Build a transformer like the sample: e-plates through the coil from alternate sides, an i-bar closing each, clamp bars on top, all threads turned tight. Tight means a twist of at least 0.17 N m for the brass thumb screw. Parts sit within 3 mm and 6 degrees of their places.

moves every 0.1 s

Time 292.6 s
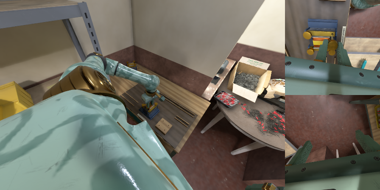C548 R597616236501600500449500586110e606551165 L511642356501600499418500442023e444559356 E560548

L501504499
L500505499
L499505500
L499505500
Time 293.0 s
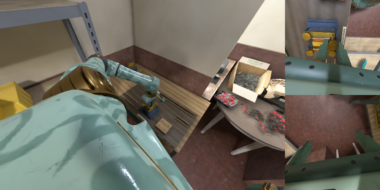C548 R597616236501600500449500586110e606551165 L511644356500600500418500442023e445561356 E560548

L500505499
L500505499
L500505499
L500505499
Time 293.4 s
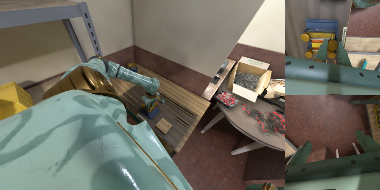C548 R597616236501600500449500586110e606551165 L511646356500600501418500442023e446562355 E560548

L500505499
L500505499
L500505500
L500505500
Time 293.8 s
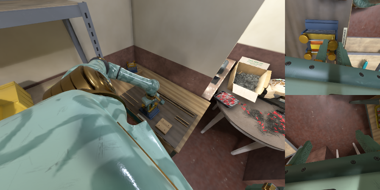C548 R597616236501600500449500586110e606551165 L511649356500600500418500442023e446564355 E560548

L500505499
L500505499
L500505500
L500505500
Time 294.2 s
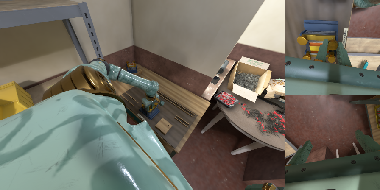C548 R597616236501600500449500586110e606551165 L511652356500600500418500442023e447565355 E560548

L500505499
L500505499
L500505500
L500505500
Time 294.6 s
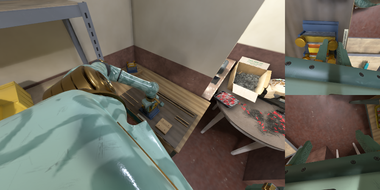C548 R597616236501600500449500586110e606551165 L511654356500600500418500442023e447567354 E560548

L500505499
L500505499
L500506500
hold
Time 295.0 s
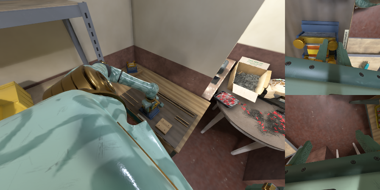C548 R597616236501600500449500586110e606551165 L511656357499600500418500442023e448568354 E560548

L500499499
hold
hold
hold
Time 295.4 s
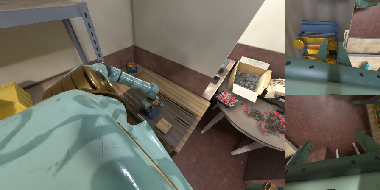C548 R597616236501600500449500586110e606551165 L511656356500600500418500442023e448568354 E560548

hold
hold
L501499499500525500500
L501499499500550500500
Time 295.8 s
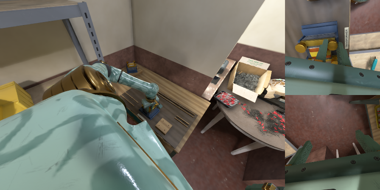C548 R597616236501600500449500586110e606551165 L511656356499600501406500466023e448568354 E560548

L501499499499557500500
L501499499499558500500
L501499499500559500500
L501499499500558500500
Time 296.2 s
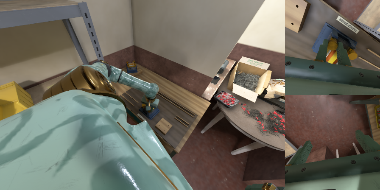C548 R597616236501600500449500586110e606551165 L511656356500600500414500551023e448567354 E560548

L501499499500558500500
L501499499500559501500
L501499499500559501500
L501499499500559500500
